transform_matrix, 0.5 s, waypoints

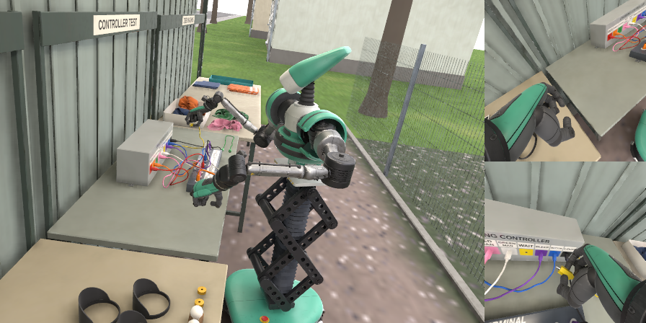R 420 -531 1012, 18 20 -96, 73 -68 0, 2, tips 19 35 105, 19 59 107, 6 46 62, -10 44 55, -22 42 50. L 487 405 1041, -16 -25 -95, -86 51 1, 12, tips 17 -28 106, 17 -66 108, 7 -44 74, -9 -40 66, -21 -39 60. Base. Camera 719 1503 1646, -27 -89 -36, -96 24 13
right matrix: 0.658 0.731 0.182 0.420 0.704 -0.682 0.197 -0.531 0.269 -0.002 -0.963 1.012; gripper: 0.002; thumb: 0.019 0.035 0.105; index: 0.019 0.059 0.107; middle: 0.006 0.046 0.062; ring: -0.010 0.044 0.055; little: -0.022 0.042 0.050
left matrix: -0.482 -0.862 -0.157 0.487 -0.824 0.507 -0.252 0.405 0.297 0.008 -0.955 1.041; gripper: 0.012; thumb: 0.017 -0.028 0.106; index: 0.017 -0.066 0.108; middle: 0.007 -0.044 0.074; ring: -0.009 -0.040 0.066; little: -0.021 -0.039 0.060
base: 0.000 0.000 0.000

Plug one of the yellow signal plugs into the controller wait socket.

right matrix: 0.727 0.659 0.194 0.452 0.633 -0.752 0.183 -0.505 0.266 -0.011 -0.964 1.018; gripper: 0.000; thumb: 0.019 0.043 0.101; index: 0.020 0.049 0.102; middle: 0.006 0.045 0.063; little: -0.021 0.042 0.051
left matrix: -0.482 -0.862 -0.158 0.487 -0.824 0.507 -0.253 0.406 0.298 0.008 -0.954 1.041; index: 0.018 -0.066 0.107; middle: 0.007 -0.044 0.075
